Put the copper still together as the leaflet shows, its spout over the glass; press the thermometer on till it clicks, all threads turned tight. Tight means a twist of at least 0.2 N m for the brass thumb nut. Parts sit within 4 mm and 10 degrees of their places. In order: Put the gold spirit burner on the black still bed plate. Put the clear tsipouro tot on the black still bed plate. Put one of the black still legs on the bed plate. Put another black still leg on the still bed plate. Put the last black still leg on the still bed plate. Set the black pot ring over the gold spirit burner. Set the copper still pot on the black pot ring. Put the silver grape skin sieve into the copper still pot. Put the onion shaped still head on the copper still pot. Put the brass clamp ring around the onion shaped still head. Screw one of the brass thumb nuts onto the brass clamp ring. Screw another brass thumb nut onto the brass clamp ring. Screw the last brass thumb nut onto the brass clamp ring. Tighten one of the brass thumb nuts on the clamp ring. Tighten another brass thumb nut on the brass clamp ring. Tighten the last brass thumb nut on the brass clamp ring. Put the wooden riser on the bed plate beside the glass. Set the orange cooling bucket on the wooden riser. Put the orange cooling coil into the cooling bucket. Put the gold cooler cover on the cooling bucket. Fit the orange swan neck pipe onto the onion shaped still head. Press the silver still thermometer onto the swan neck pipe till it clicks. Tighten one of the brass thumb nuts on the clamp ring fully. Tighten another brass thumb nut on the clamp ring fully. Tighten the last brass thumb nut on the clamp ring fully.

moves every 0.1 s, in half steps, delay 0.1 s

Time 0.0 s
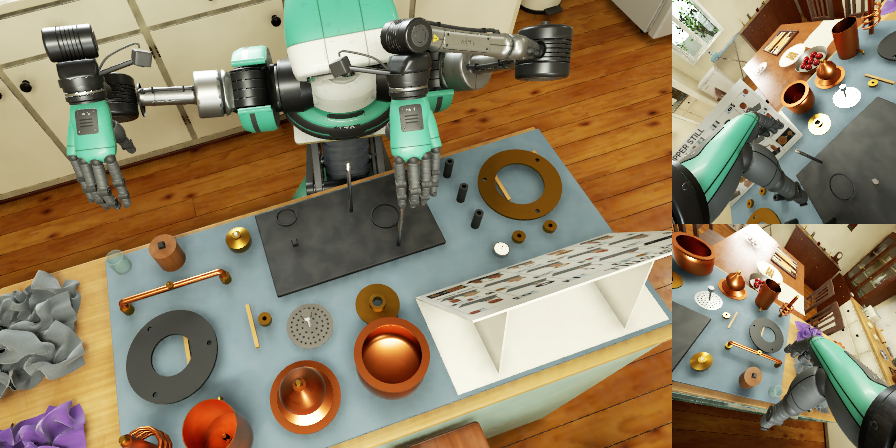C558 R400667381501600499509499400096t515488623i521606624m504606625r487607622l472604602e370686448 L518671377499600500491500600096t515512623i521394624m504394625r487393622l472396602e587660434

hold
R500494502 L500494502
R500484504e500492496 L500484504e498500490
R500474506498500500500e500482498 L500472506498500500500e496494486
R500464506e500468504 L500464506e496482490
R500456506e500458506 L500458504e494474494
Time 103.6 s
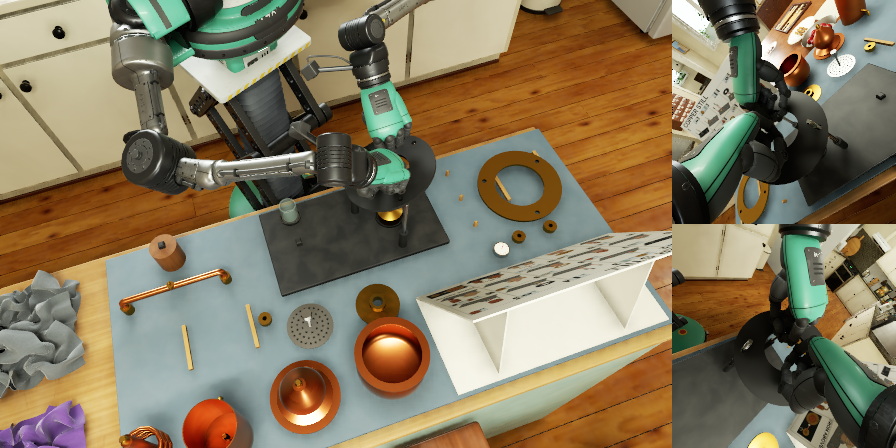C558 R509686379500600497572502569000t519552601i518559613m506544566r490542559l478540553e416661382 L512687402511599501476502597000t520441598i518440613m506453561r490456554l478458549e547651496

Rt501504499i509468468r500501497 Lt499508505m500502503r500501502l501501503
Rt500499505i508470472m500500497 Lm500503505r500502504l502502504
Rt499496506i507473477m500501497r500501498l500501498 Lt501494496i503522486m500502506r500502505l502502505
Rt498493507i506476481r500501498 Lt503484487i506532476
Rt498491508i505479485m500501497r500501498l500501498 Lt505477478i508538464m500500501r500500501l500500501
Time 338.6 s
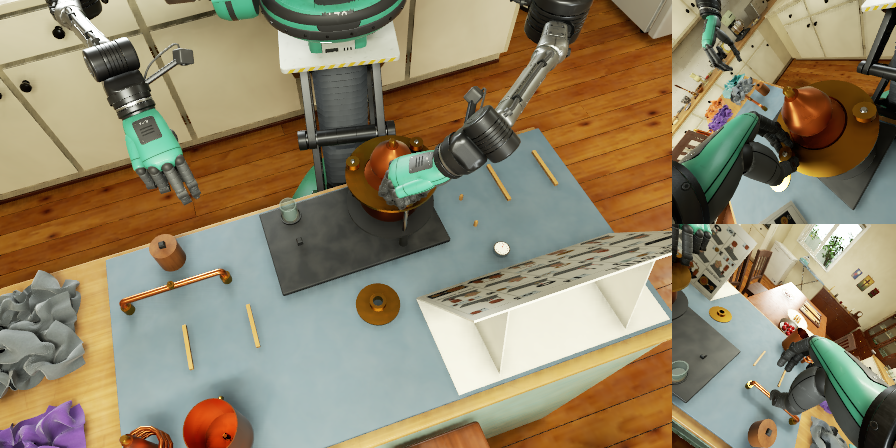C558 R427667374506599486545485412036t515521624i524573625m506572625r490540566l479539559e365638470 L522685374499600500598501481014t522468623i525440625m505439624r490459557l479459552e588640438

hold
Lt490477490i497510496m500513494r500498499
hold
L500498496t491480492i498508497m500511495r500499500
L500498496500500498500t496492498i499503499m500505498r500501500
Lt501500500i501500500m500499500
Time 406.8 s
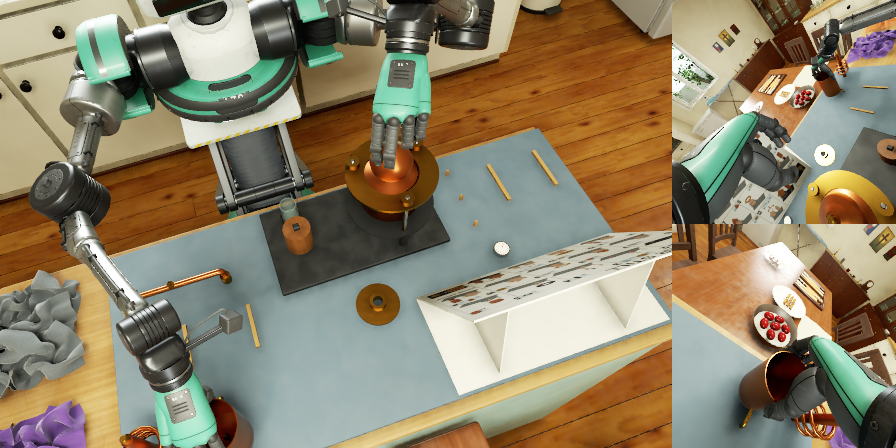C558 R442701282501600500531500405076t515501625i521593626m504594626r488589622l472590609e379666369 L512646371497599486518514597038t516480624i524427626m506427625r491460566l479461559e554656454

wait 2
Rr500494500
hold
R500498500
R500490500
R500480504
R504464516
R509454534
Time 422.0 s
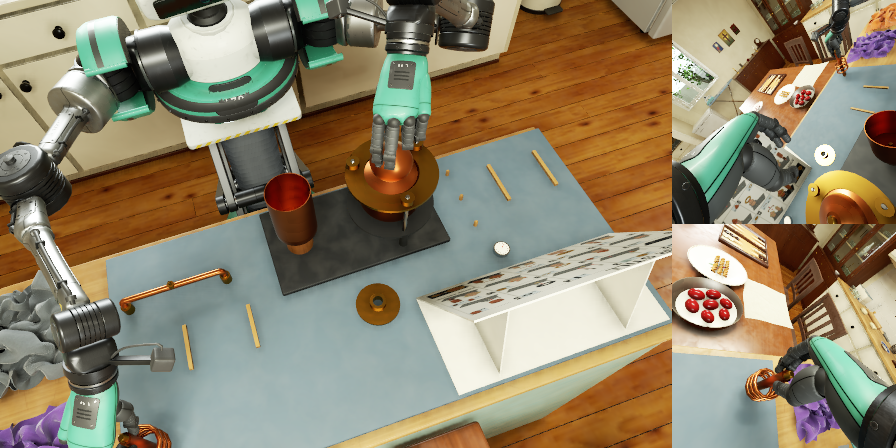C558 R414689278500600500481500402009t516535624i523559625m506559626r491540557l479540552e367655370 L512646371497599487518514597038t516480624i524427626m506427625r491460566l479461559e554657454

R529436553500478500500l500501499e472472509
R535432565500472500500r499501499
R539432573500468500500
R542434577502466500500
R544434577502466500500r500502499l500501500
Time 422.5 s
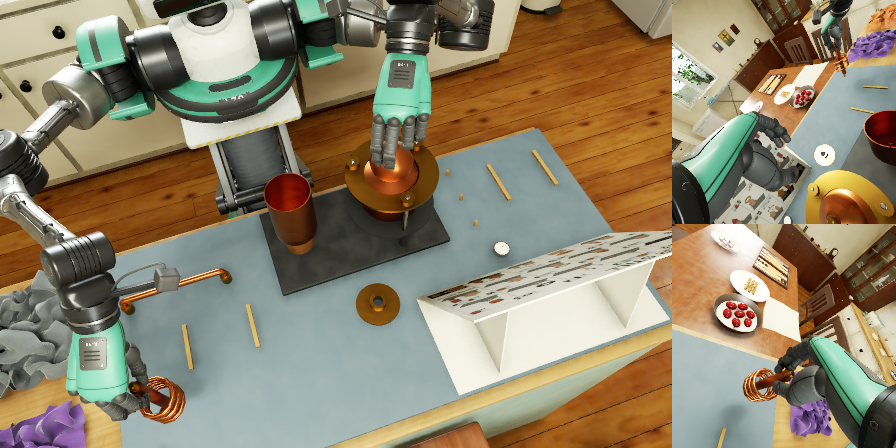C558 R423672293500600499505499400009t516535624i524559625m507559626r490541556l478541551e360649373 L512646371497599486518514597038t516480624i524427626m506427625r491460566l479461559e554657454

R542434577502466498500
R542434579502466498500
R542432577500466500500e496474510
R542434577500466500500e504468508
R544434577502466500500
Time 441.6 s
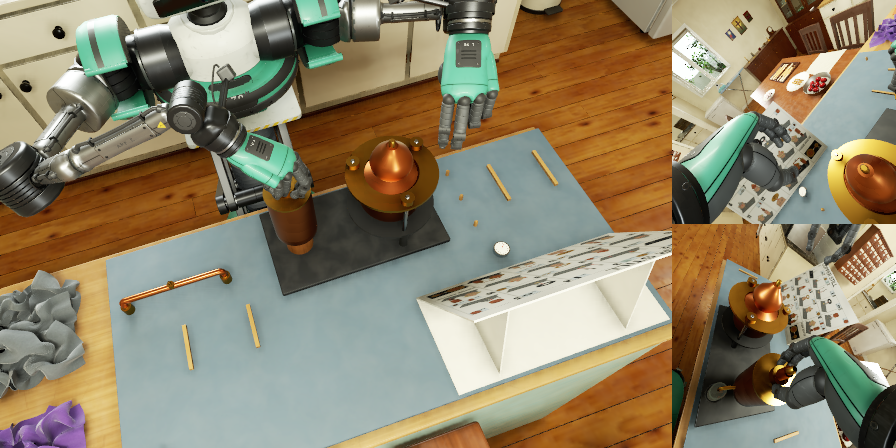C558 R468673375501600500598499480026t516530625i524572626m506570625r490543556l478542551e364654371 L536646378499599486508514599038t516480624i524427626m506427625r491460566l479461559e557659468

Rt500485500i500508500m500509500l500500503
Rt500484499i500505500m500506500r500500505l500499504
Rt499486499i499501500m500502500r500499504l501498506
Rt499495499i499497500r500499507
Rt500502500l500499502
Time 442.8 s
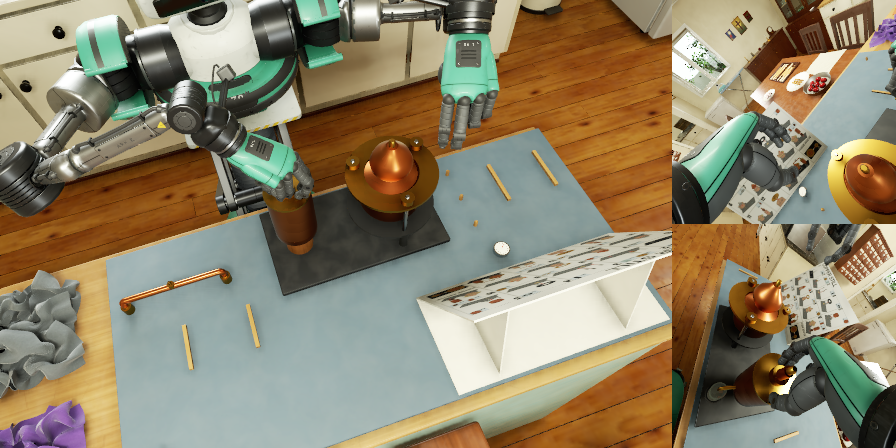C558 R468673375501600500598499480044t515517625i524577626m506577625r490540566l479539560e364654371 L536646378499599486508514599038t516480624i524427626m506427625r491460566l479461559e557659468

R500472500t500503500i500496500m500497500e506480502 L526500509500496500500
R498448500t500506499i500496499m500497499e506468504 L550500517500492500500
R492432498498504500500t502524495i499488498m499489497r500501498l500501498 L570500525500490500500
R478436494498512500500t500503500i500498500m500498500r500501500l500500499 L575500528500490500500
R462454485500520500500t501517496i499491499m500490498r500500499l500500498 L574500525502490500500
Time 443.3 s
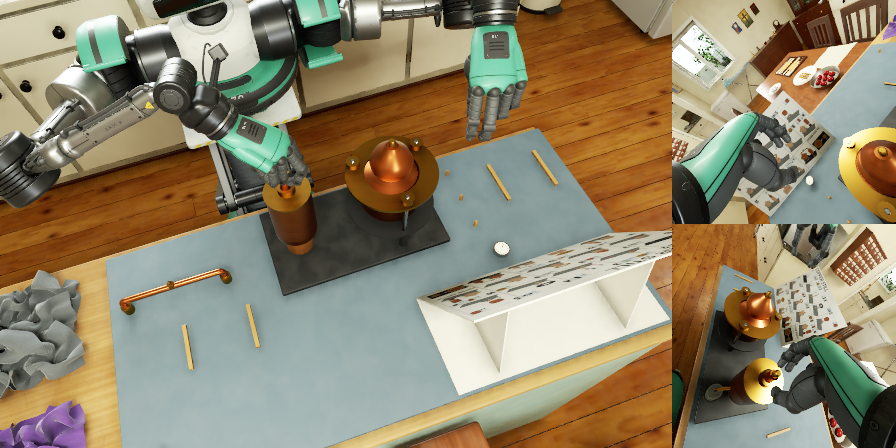C558 R467661375501600499598499478023t516531622i523568624m506570624r490540565l479539559e365649371 L548646382500599486502514599037t516480624i524427626m506427625r491460566l479461559e557659473

R443474473502528500500t499489502i501505501m500504502r500500501l500500501 L556498519502492500500
R429492469500534500500l500500501 L534498511
R423502466500538500500 L514498504500498498500
R425510468500538500500 L504498502
R427528469500536502500e435510527
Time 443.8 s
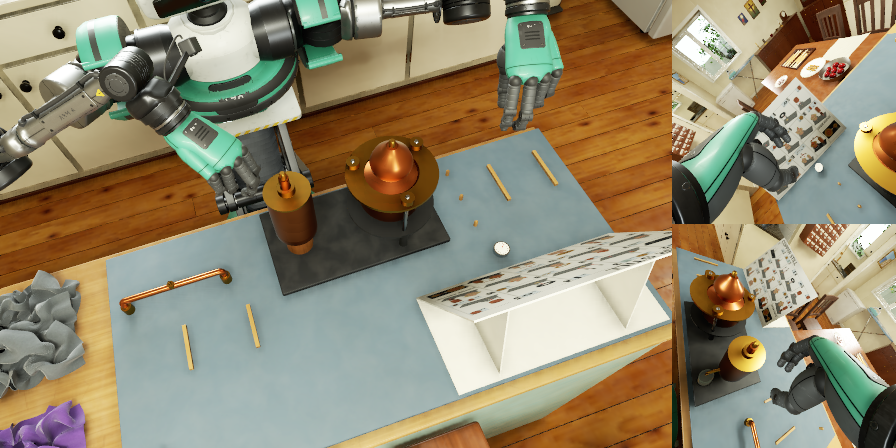C558 R449657367501600500587499450035t515522624i524572625m506572626r490540566l479539559e353647375 L559646386500599486497514599037t516480624i524427626m506427625r491460566l479461559e557659477

R431546471500534502500
R433564471500534500500
R433578471500534500500 L498500500
R433582471500534502500
R433582471500534502500
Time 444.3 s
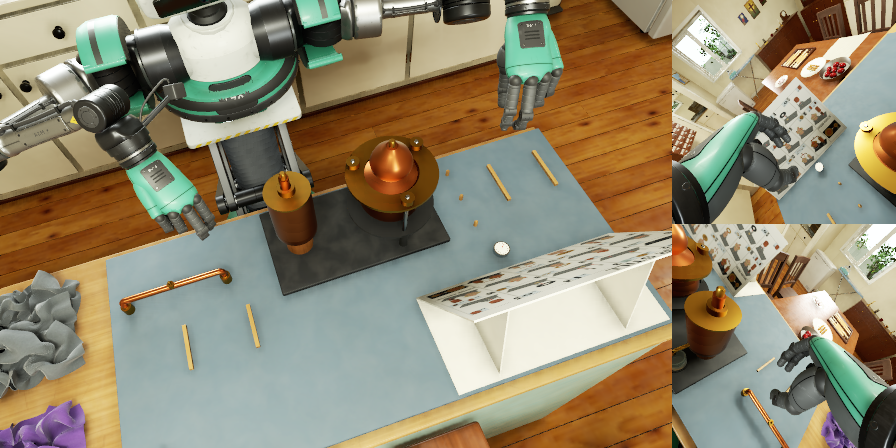C558 R430674359501600499566499425036t515522624i524572625m506573626r490540566l479539559e335654384 L559646386501599486497514599037t516480624i524427626m506427625r491460566l479461559e557659477

R433582471500534500500
R435582473500532500500
R438576475500530502500
R444568475500528502500
R458550481500520500500
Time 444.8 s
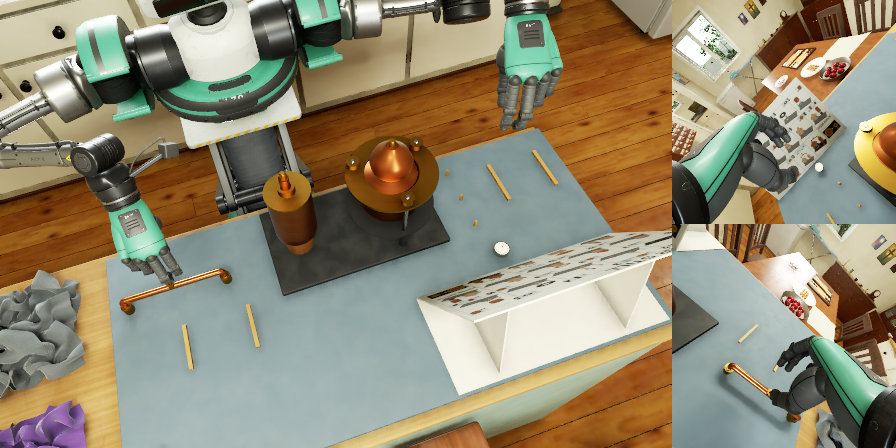C558 R412696351500600500540499408036t515522624i524572625m506573626r490540566l479539559e322662396 L559646386501599486497514599037t516480624i524427626m506427625r491460566l479461559e557659477

R474532489500514500500
R488514496
hold
hold
R500510502
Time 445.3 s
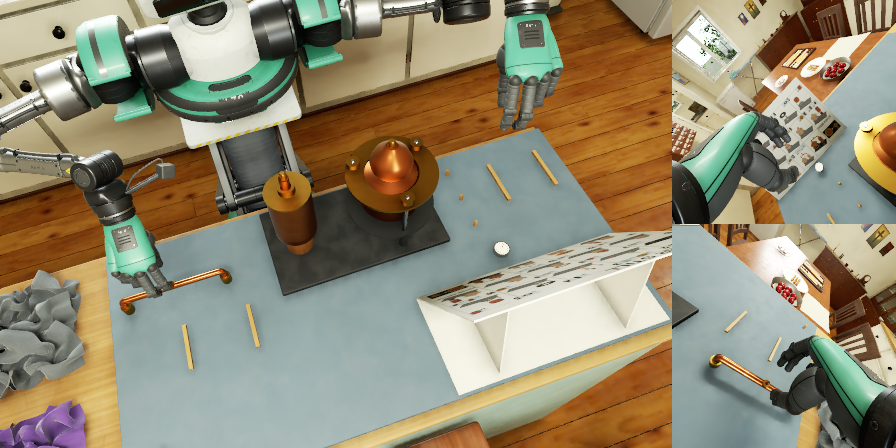C558 R407702349500600500531500405036t515522624i524572625m506573626r490540566l479539559e318663400 L559646386501599486497514599037t516480624i524427626m506427625r491460566l479461559e557659477

R500522502498500500500
R498536502498502502500
R500548504
R500548502
R500542500
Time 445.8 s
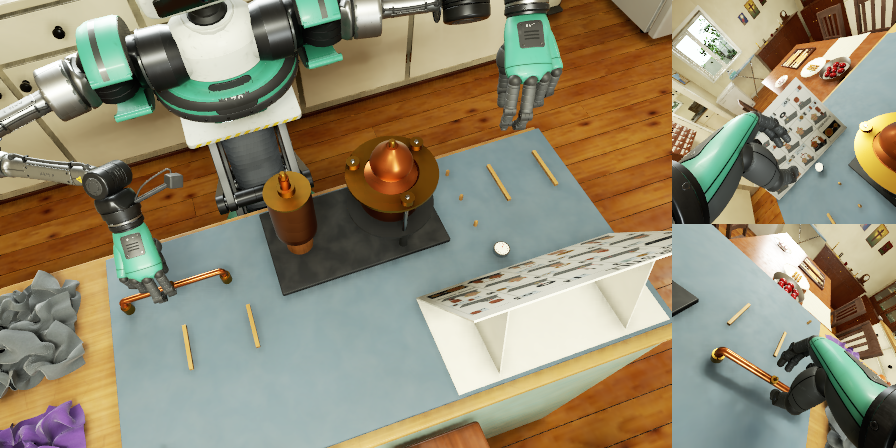C558 R407711349499600499531499405036t515522624i524572625m506573626r490540566l479539559e318665401 L559646386501599486497514599037t516480624i524427626m506427625r491460566l479461559e557659477

R500528500
R500514500
hold
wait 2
Rt500505500i500495500m500494500
hold
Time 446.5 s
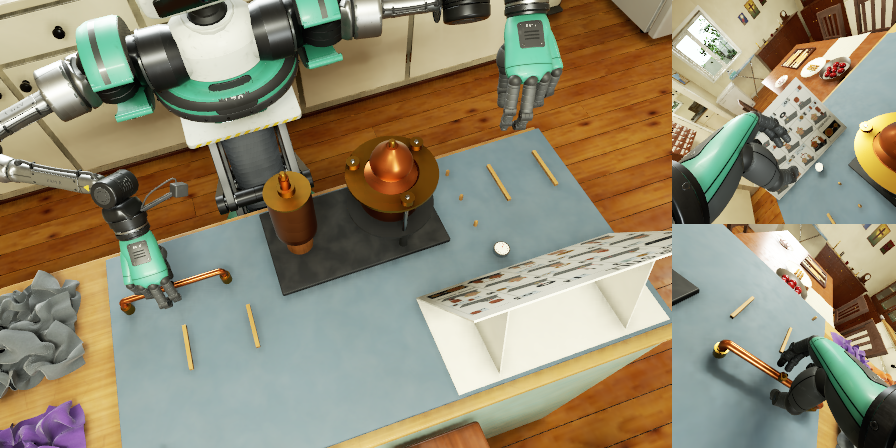C558 R407716349499600499531499405036t515522624i524572625m506573626r490540566l479539559e318667401 L559646386501599486497514599037t516480624i524427626m506427625r491460566l479461559e557659477

Rt500505500i500495500m500494500
Rt500504500i500495500m500494500
Rt500504500i500495500m500494500
Rt500504500i500495500m500494500
Rt500504500i500494500m500494499
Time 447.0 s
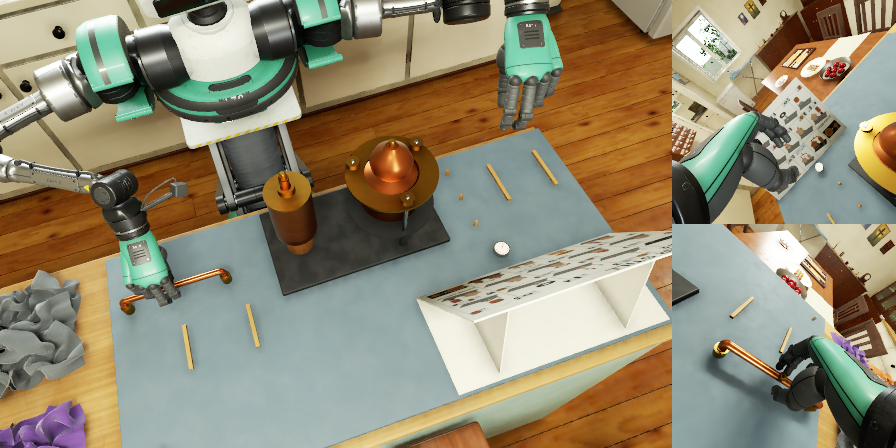C558 R407716349499600499531499405020t515528624i524565626m506563626r490540566l479539559e318667401 L559646386501599486497514599037t516480624i524427626m506427625r491460566l479461559e557659477

Rt500504500i500495500m500494500
Rt500504500i500494500m500497500
R500500502t500504500i500494500m500501500
Rt500499500i500494500
Rt501510497i498495498m500493497r500500499l500500499
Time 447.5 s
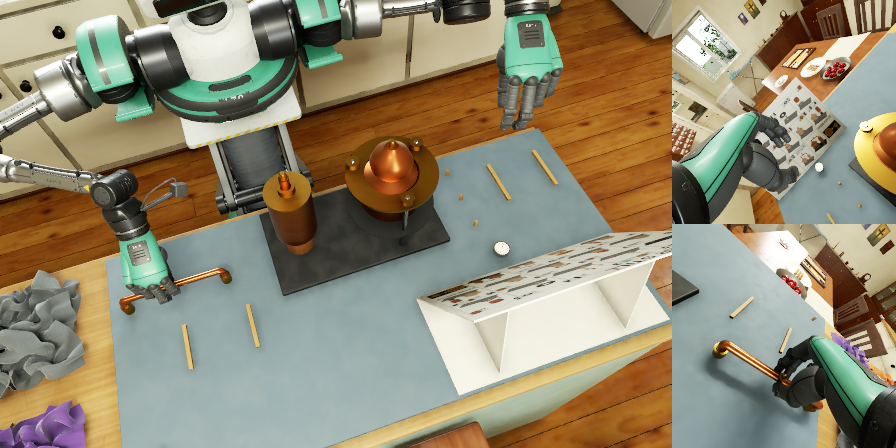C558 R407716349499600499531499405010t515533625i524557626m506558626r490540566l479539559e318667401 L559646386501599486497514599037t516480624i524427626m506427625r491460566l479461559e557659477

Rt502521492i497491495m500488495r500500497l500500497
Rt503529487i497488493m499485493l501500497
Rt503528488m499487494r500500497
Ri497487495r500500497l501501498
Rt503525489m500486493l501501498
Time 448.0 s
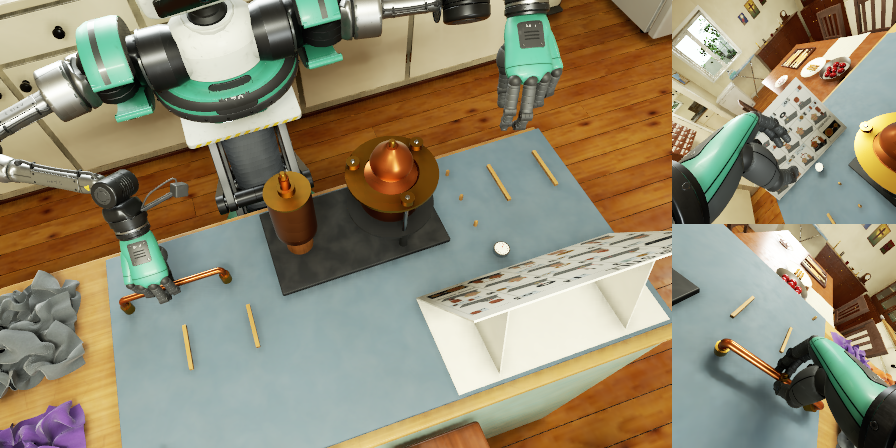C558 R407716349499600499531499405005t515535623i524556625m505556625r490540563l479539557e318667401 L559646386501599487497514599037t516480624i524427626m506427625r491460566l479461559e557659477

Rr500500497l500500498
Rt503525490r500500497l500500498
Ri498488495l500500498
R500494500i499490496r499501498l500501498
R500486500t502517492i499489495m498492496r499501498
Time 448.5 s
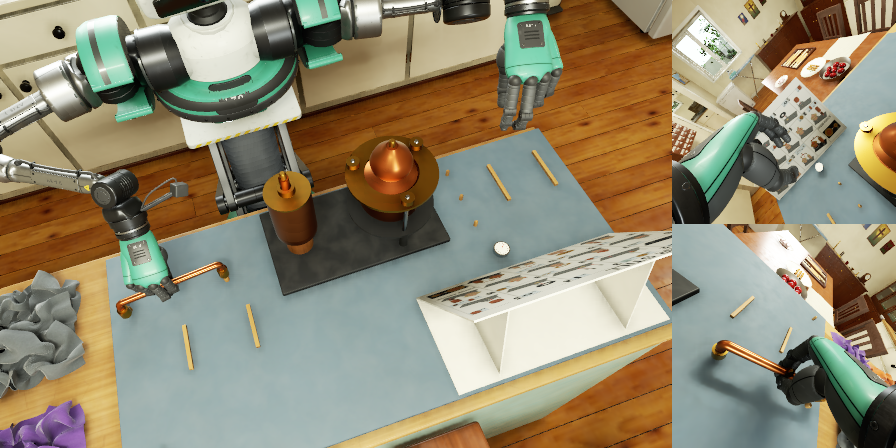C558 R407716349499600499531499405000t516544621i522552624m507550622r491540559l479540553e318667401 L559646386501599486497514599037t516480624i524427626m506427625r491460566l479461559e557659477

R504470502t502518492i498489495l500501499
R510450504m499491496r500501499l500501499e502484492
R518428506e510480482
R528412511i497488495m499492496r500501499e521480470
R536404515t501519491m497492496r500501499e531476461
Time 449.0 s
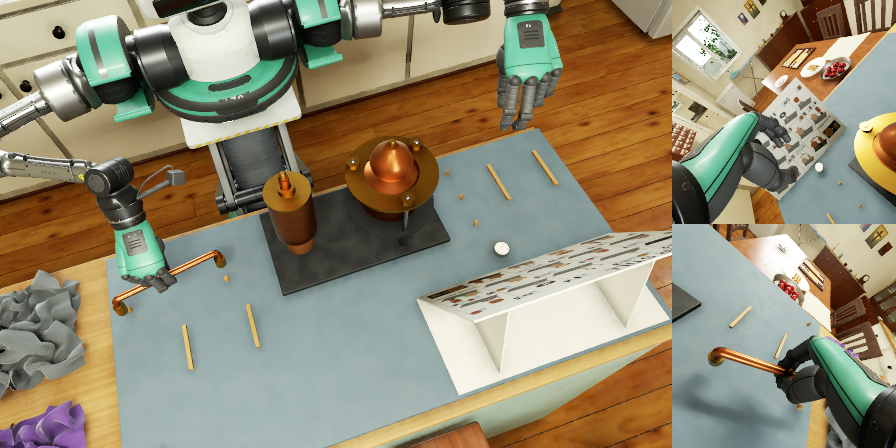C558 R409706350500600499531499405000t517545621i523552624m508548623r490542557l478541551e319664399 L559646386501599487497514599037t516480624i524427626m506427625r491460566l479461559e557659477

R540400515e537470457
R542398517i498487495m500492496
R542398517
R542400517i497485494
R542398515t501519491i495485493r500501500
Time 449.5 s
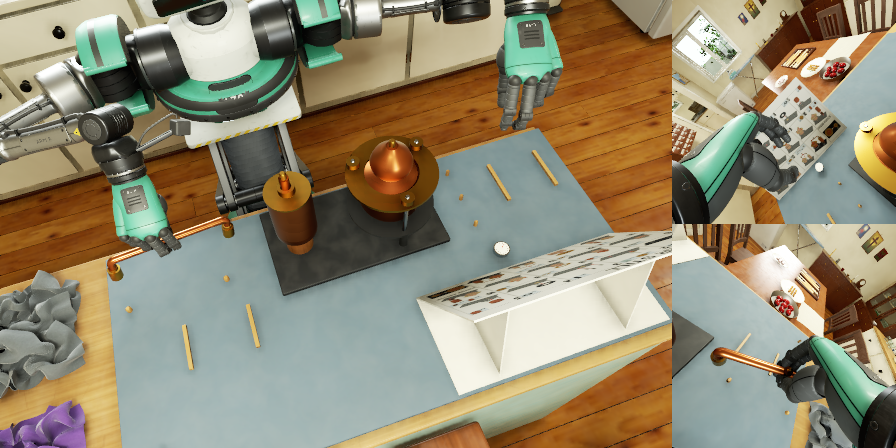C558 R420679355500600499531499405000t518546621i525552625m507546622r490542556l478541551e331656387 L559646386501599486497514599037t516480624i524427626m506427625r491460566l479461559e557659477

R542400515m498494497e559448471
R542402517500498500500e558446477
R550412521i493486494e562442483
R562432525t502519491m499494497e564436491
R575456530i493485493e566436497
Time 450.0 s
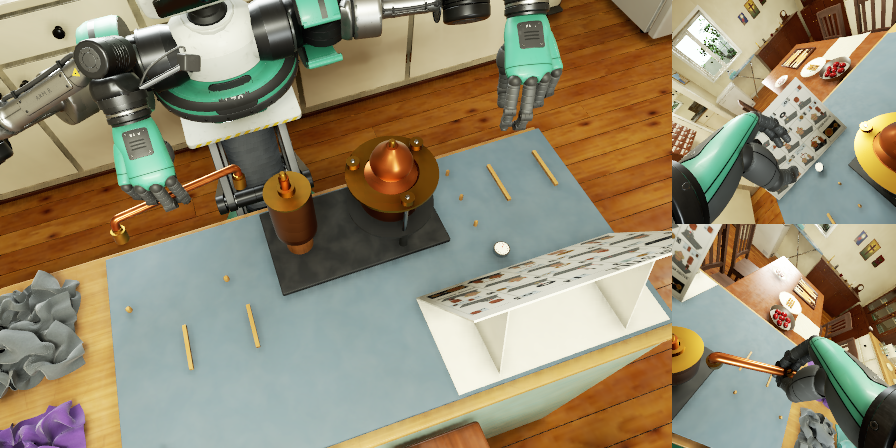C558 R432652359500600499532500405000t517546621i526550625m506546622r490543556l478542551e347642379 L559646386501599487497513599037t516480624i524427626m506427625r491460566l479461559e557659477

R589478536e570440501
R597492540i494483492e580450502
R601498540t503520490m499494496e590464500
R603500540e594474502
R601500540t505519491e596472512
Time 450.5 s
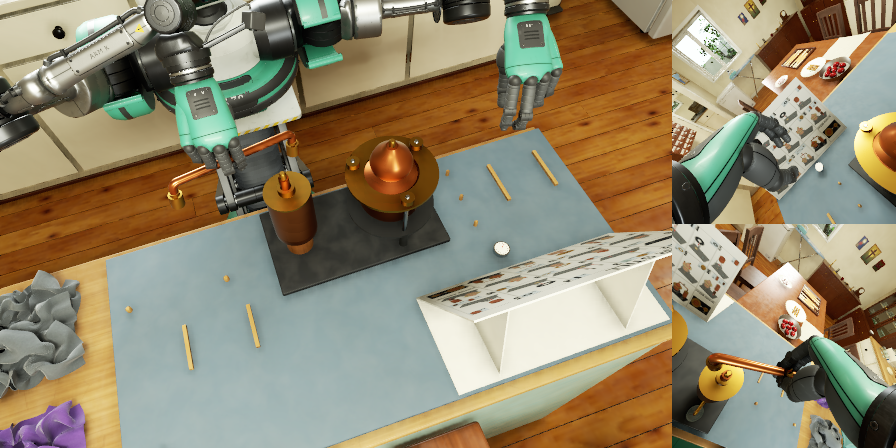C558 R457646369499600500532500405000t516546621i523551625m505545622r490543556l478542551e369627379 L559646386501599487497513599037t516480624i524427626m506427625r491460566l479461559e557659477

R599498542m502494497e594474520
R599498542e587466534
R591502538e579472538
R579506532t507519490e569488529
R558512523e552500519
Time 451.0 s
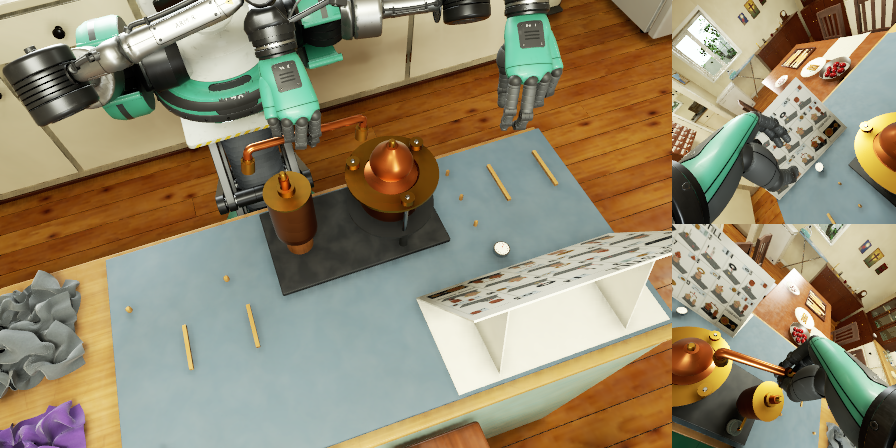C558 R484647380499600500532500405000t515547621i522552625m503544622r490543556l478542551e395619386 L559646386501599487497514599037t516480624i524427626m506427625r491460566l479461559e557659477

R532512513i497482491m502495497
R512508506
R502502502i496481491
Ri494482491
R500498500i494481491
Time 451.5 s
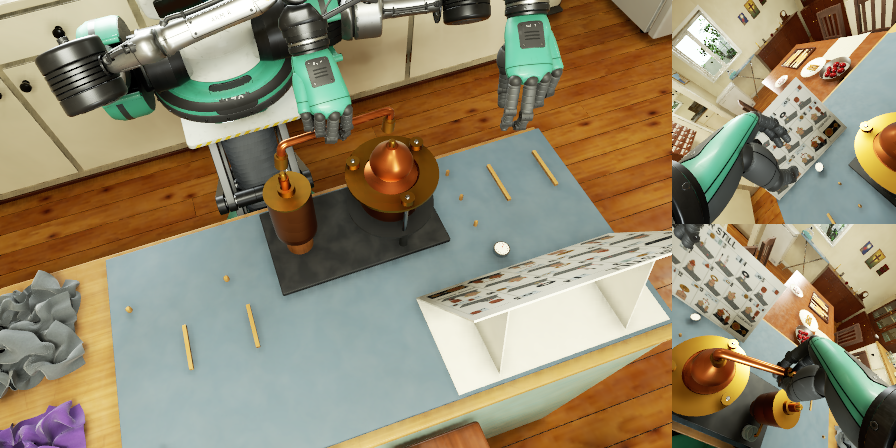C558 R493650384499600500532500405000t516547621i525550625m504543622r490543556l478542551e403619389 L559646386501599487497513599037t516480624i524427626m506427625r491460566l479461559e557659477

Ri494481490
hold
hold
R498500502500502498500
R498502502502504496500t507519491
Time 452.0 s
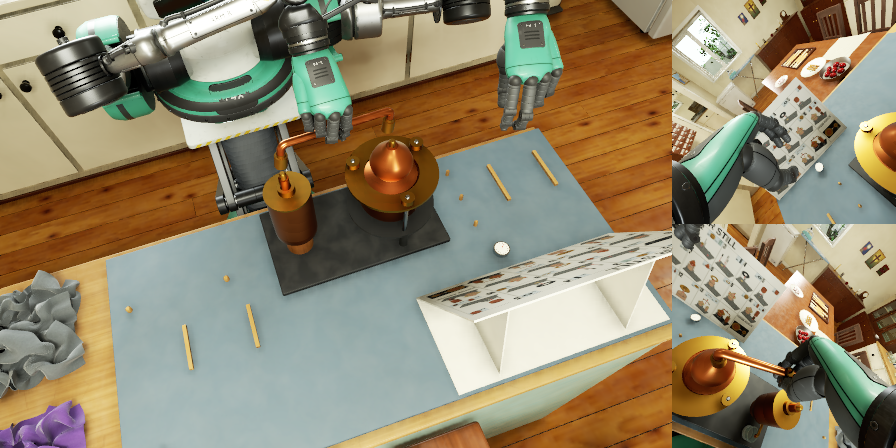C558 R493650384500600500532500405000t515547621i523550625m504543622r490543556l478542551e403619389 L559646386501599486497514599037t516480624i524427626m506427625r491460566l479461559e557659477

R498506502504506494500
R498508502506510494500
R498510502508512492500t508520490m501496498
R498512502508512492500
R496512502506512492500
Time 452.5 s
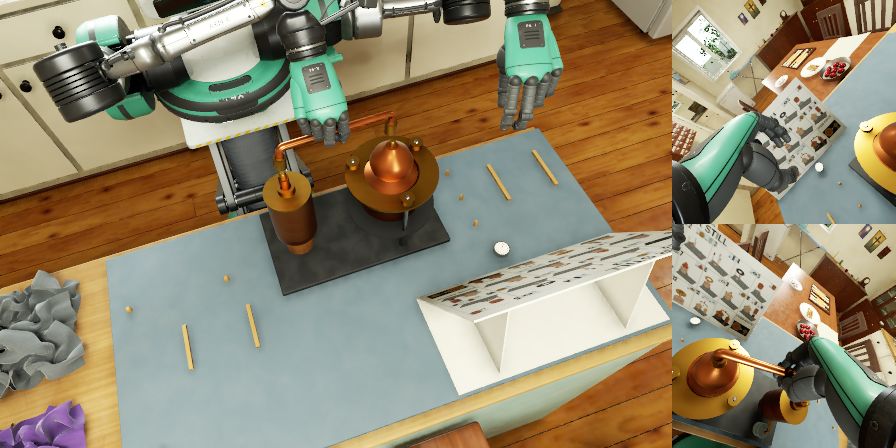C558 R493652385506600505524503403000t515547621i523550625m504543622r490543556l478542551e402620387 L559646386501599486497514599037t516480624i524427626m506427625r491460566l479461559e557659477

R496512502506512492500
R498510502506512492500
R498510502506512492500
R498506502506508494500
R498504502504504496500
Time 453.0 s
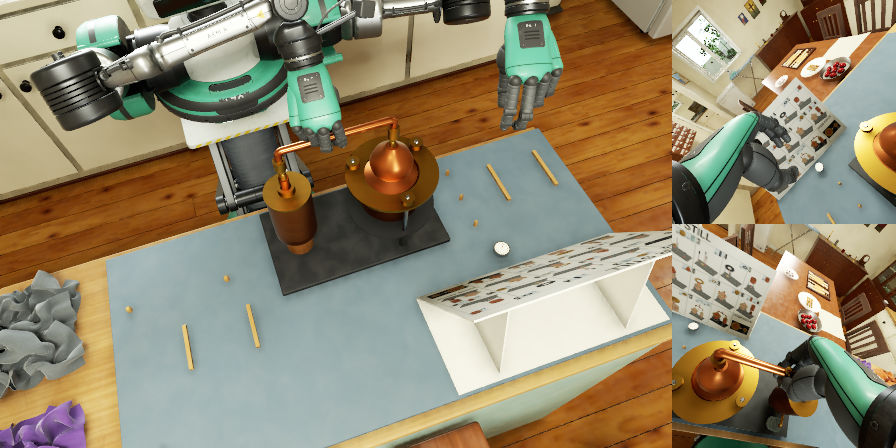C558 R493656385514598510513508401000t515547621i523550625m504543622r490543556l478542551e400623385 L559646386501599486497514599037t516480624i524427626m506427625r491460566l479461559e557659477

Rt509520490
hold
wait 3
R498500500
R498504500498500498500
R500508500
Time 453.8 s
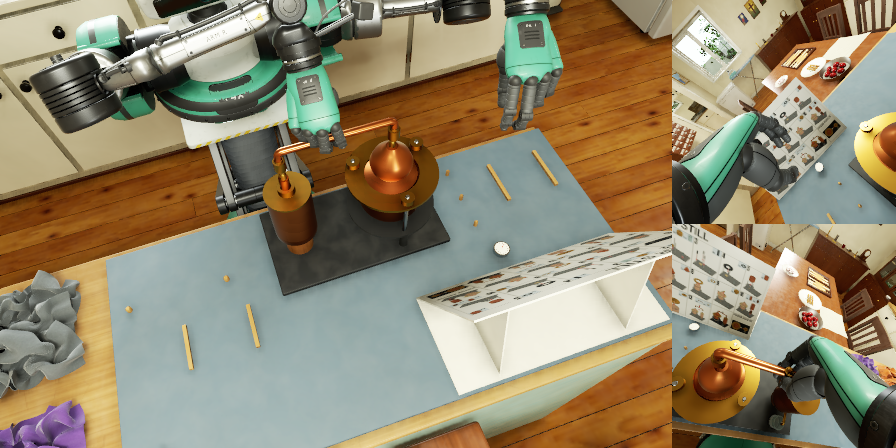C558 R492656385515598511513509401000t515547621i523550625m504543622r490543556l478542551e400623385 L559646386501599486497514599037t516480624i524427626m506427625r491460566l479461559e557659477

R500510500
R500510500
R498508500
R498506500500498500500
R500506500
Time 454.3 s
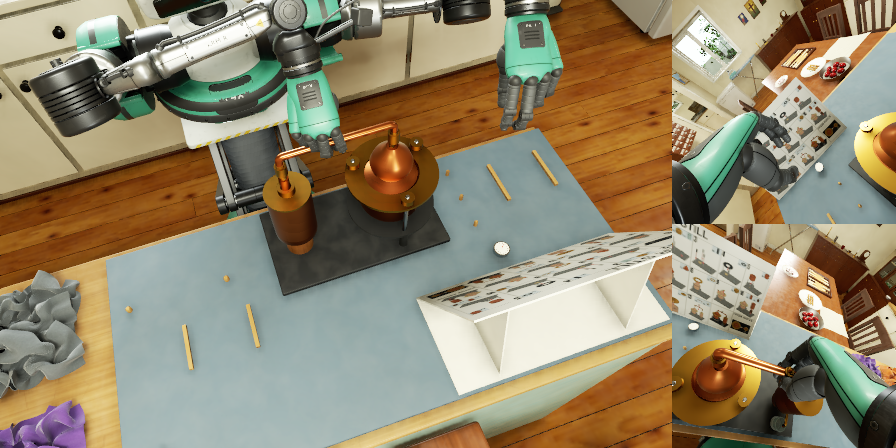C558 R492659385516598510513508401000t515547621i523550625m504543622r490543556l478542551e399624384 L559646386501599486497514599037t516480624i524427626m506427625r491460566l479461559e557659477

hold
hold
hold
hold
hold
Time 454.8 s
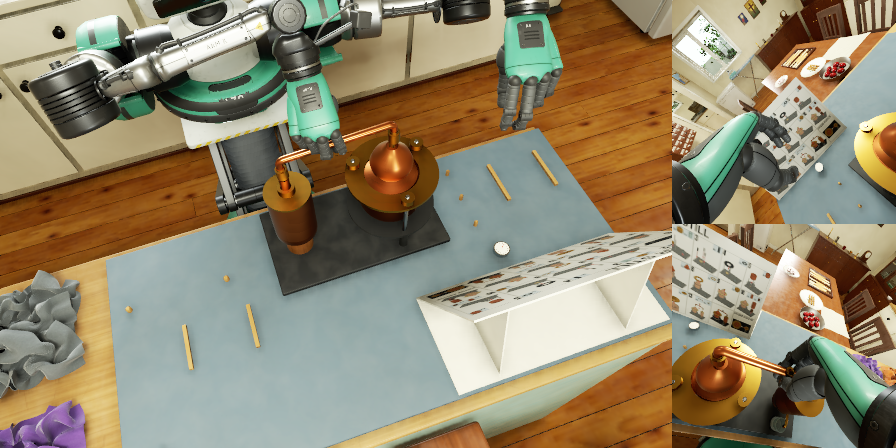C558 R492660385516598510513508401000t515547621i523550625m504543622r490543556l478542551e399624383 L559646386501599487497514599037t516480624i524427626m506427625r491460566l479461559e557659477

R498498500
R496498500
R496498500t510519490
R496498500
hold
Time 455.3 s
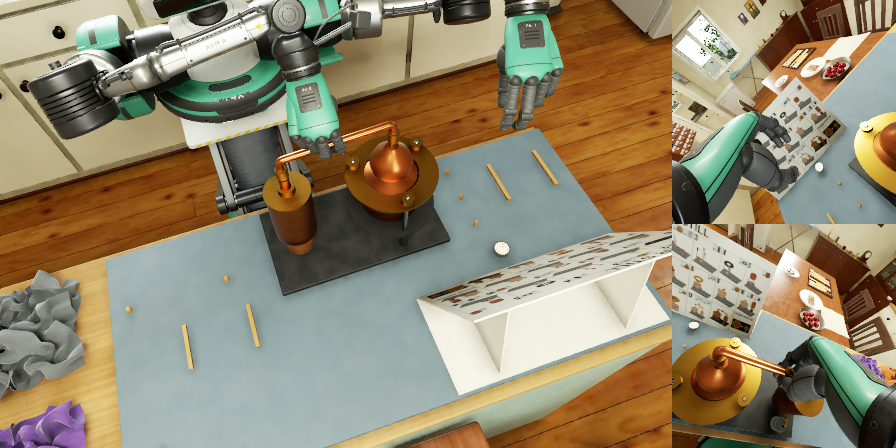C558 R492660385516598510513508401000t515547621i523550625m504543622r490543556l478542551e399624383 L559646386501599486497514599037t516480624i524427626m506427625r491460566l479461559e557659477

hold
R500498500
hold
hold
R498498500498502500500
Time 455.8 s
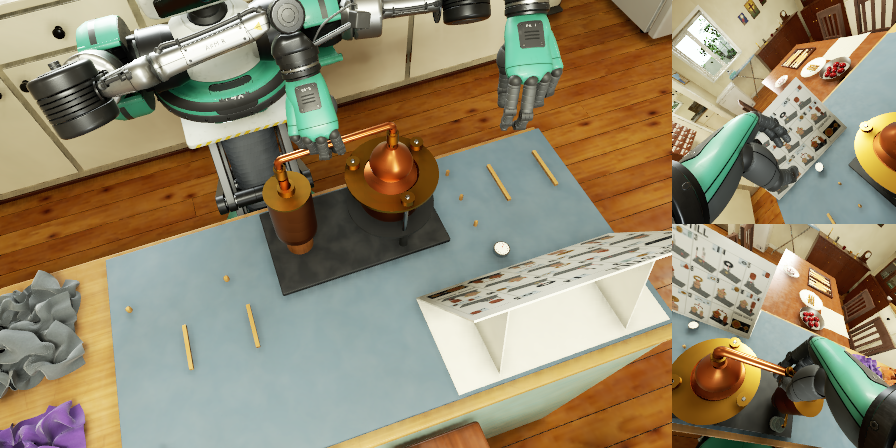C558 R492660385516598510513508401000t515547621i523550625m504543622r490543556l478542551e399624383 L559646386501599486497514599037t516480624i524427626m506427625r491460566l479461559e557659477

hold
R500500502498500500500
R500502502498500502500
R500504500498500504500
R500504500
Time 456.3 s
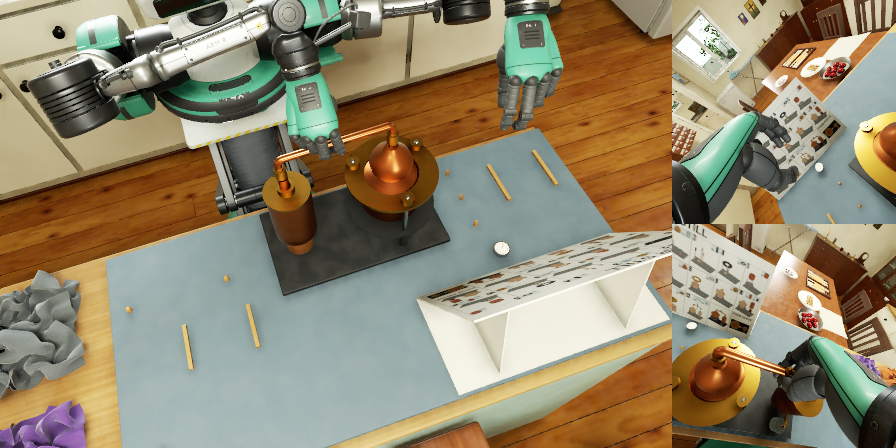C558 R492660385515598509513507401000t515547621i523550625m504543622r490543556l478542551e399624384 L559646386501599486497514599037t516480624i524427626m506427625r491460566l479461559e557659477

R502504500498500502500
hold
R502500502500500502500
hold
hold
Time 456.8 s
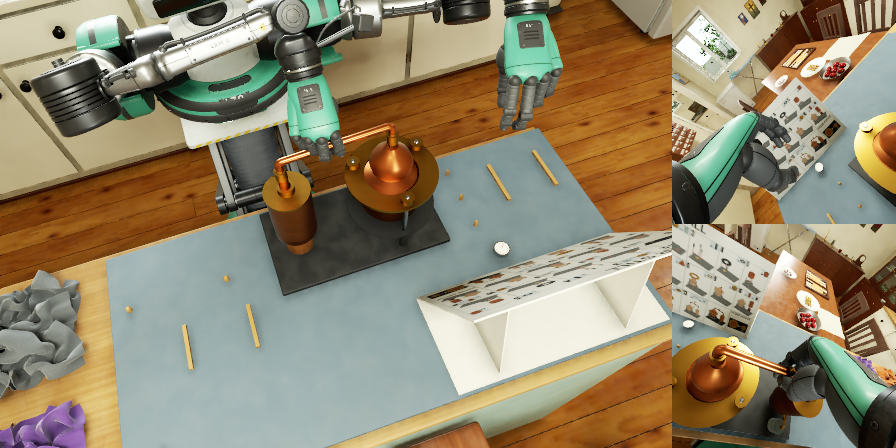C558 R492661385513599508512506401000t515547621i523550625m504543622r490543556l478542551e400624384 L559646386501599486497514599037t516480624i524427626m506427625r491460566l479461559e557659477

hold
Rt511519490
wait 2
R500500500
R498500500
Re498492504
R498500500498500502500
hold
R498502502496500502500
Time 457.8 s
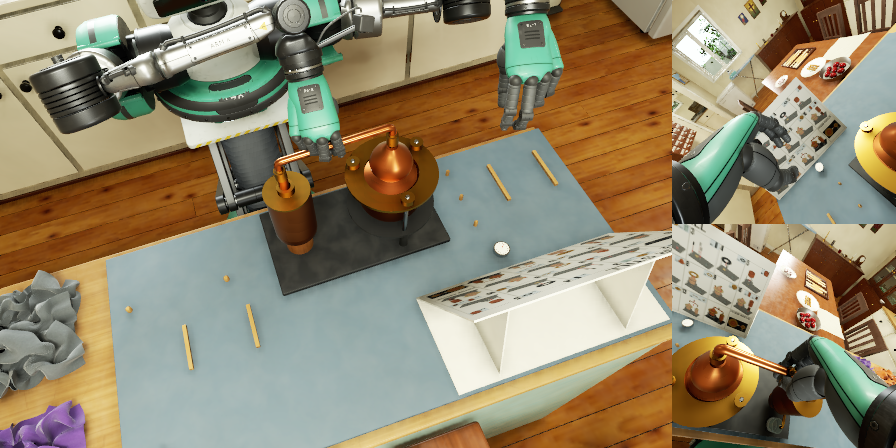C558 R492661385512599507513505401000t516547621i523550625m504543622r490543556l478542551e400623384 L559646386501599486497514599037t516480624i524427626m506427625r491460566l479461559e557659477

R500502500496500504500
R502502500496500504500
R502502502
R500502502498500502500
hold
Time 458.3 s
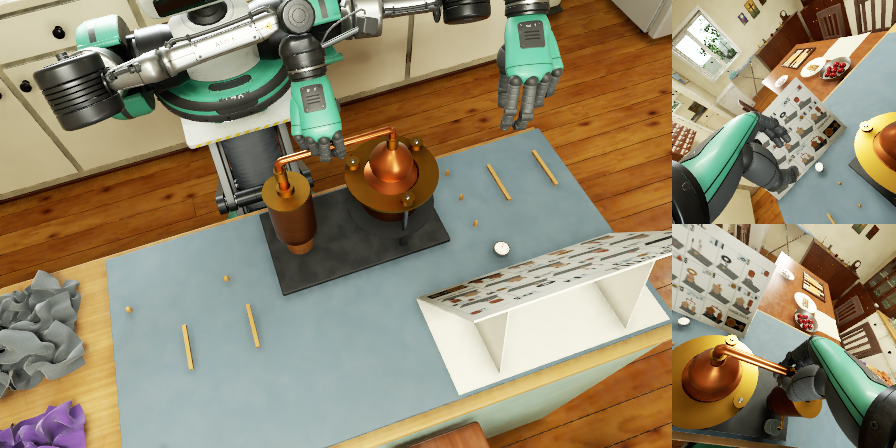C558 R492662385510599504513503401000t516547621i523550625m504543622r490543556l478542551e401623385 L559646386501599487497514599037t516480624i524427626m506427625r491460566l479461559e557659477

hold
hold
hold
hold
hold
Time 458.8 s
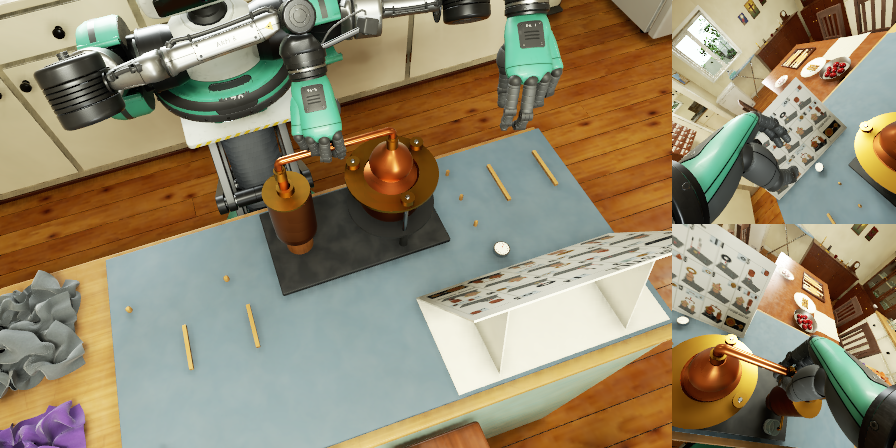C558 R492662385509599504513503401000t516547621i523550625m504543622r490543556l478542551e401623385 L559646386501599486497514599037t516480624i524427626m506427625r491460566l479461559e557659477

hold
hold
hold
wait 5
Rt508513494i497487494m501498499
Rt502503499i499497499m500499500
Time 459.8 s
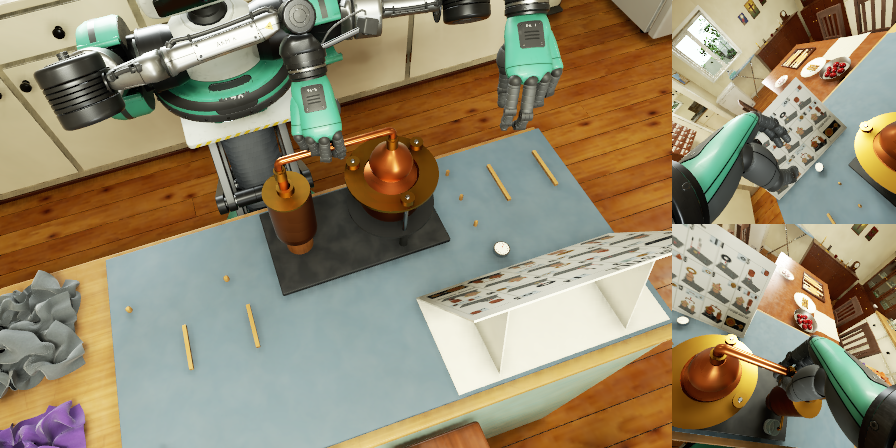C558 R492662385509599504513503401000t516547621i523550625m504543622r490543556l478542551e401623385 L559646386501599486497514599037t516480624i524427626m506427625r491460566l479461559e557659477

Rt500499500i499501500m500501500
Rt499498500i499501500m499501500
R500500500t500498500i499501499m499502500
Rt500497500i499502499m499503500
Rt500489502i501508500m498513502r500498503l500499501
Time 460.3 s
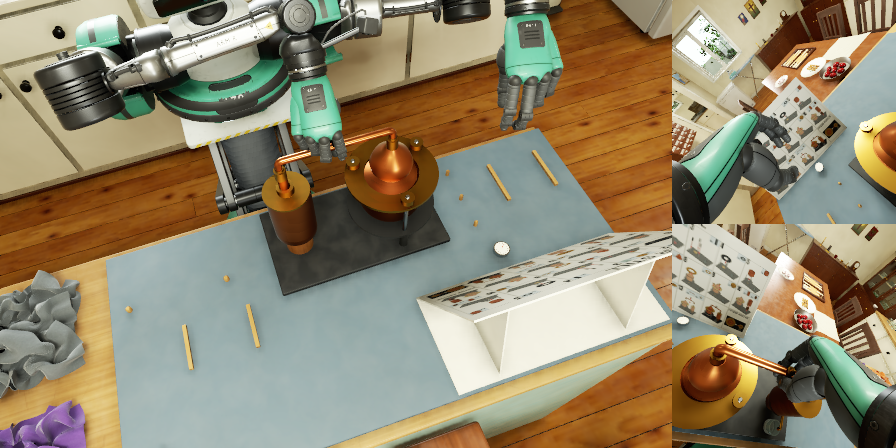C558 R492662385509599504513502401000t515546621i524553625m503544622r490543556l478542551e401623385 L559646386501599486497514599037t516480624i524427626m506427625r491460566l479461559e557659477

Rt500481503i501513500m500520503r500499503l500498505
Rt499476503i500517500m502521503r500498507l500499504
Rt500480502i499516500m502520502l500499503
Rt500488501m503514501r500500504l500500502
Rr500500503
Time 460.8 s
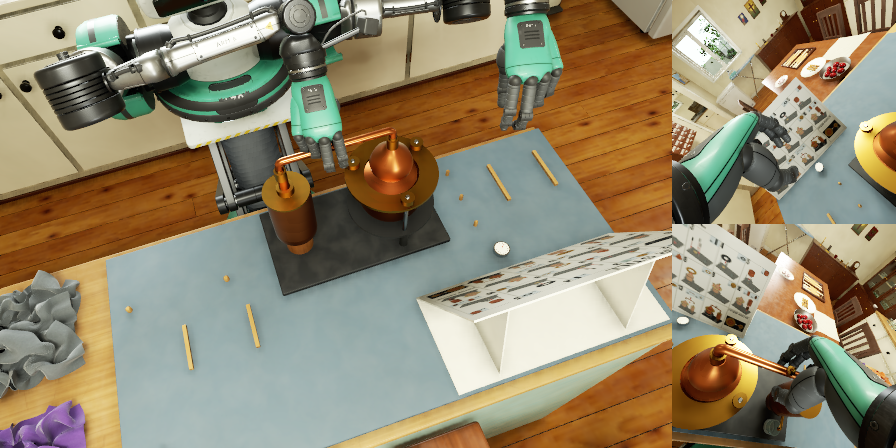C558 R492662385509599504513502401031t515523624i524571625m504568625r490541562l478540555e401623385 L559646386501599486497514599037t516480624i524427626m506427625r491460566l479461559e557659477

Rt500498500r500500503l501500502
Rr499500503
Rr499499503l500500502
Rr500499503l500500502
hold
hold
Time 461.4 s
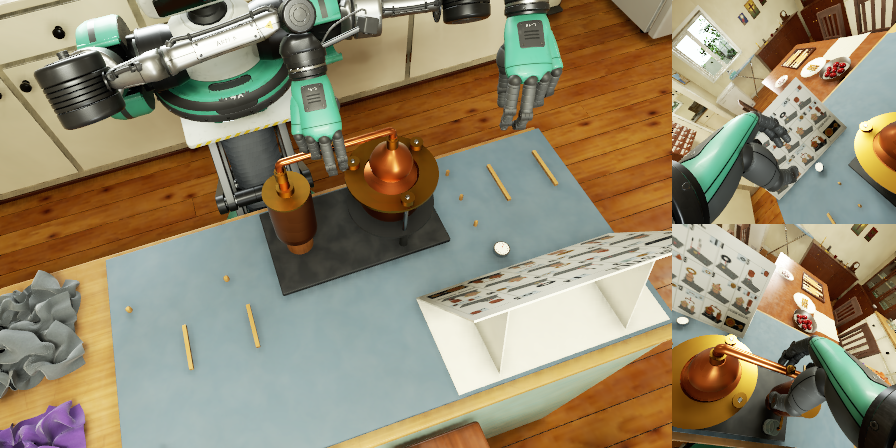C558 R492662385509600503513502401043t515518624i523576625m506576626r490540567l478540559e402622385 L559646386501599486497514599037t516480624i524427626m506427625r491460566l479461559e557659477

R500490500 L502512496500504500500t499504500i499496500m500496500
R498472500 L504528490502512500500t499506500i499493500m500494500
R496448498500498500500r500500499 L510552484504522498500m500494500
R490434498500496500500 L514572478504530498500i500497500
R474438493498490500500 L517586474504534498500
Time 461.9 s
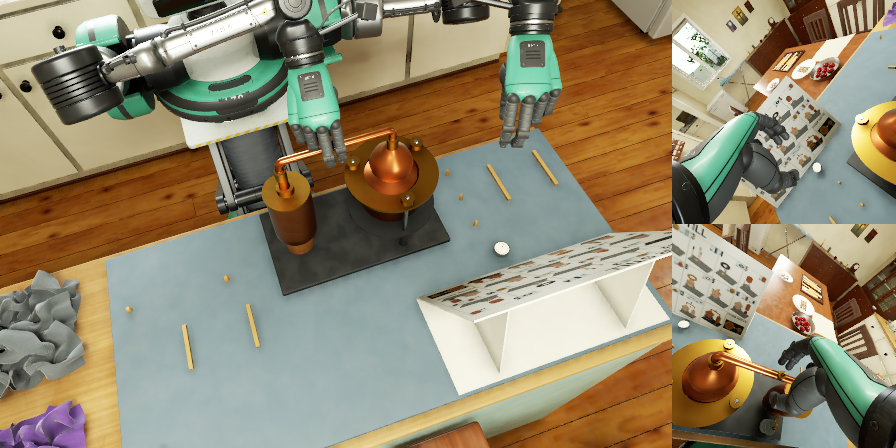C558 R491654385509600504514502401043t515518624i523576625m506576626r490540567l478540560e401621387 L561655384500599489509511599049t515485624i523421626m506421625r491460566l479461559e557660478

R454452487496482500500r500501499 L517592472504536498500
R430470481494474500500e416500478 L515594470504538498500
R414488476492468500500e397512474 L515594470506538496500e501516472
R408496474492466500500e389526474 L515594470506538496500
R408498474492464502500e388536478 L515590472504538498500
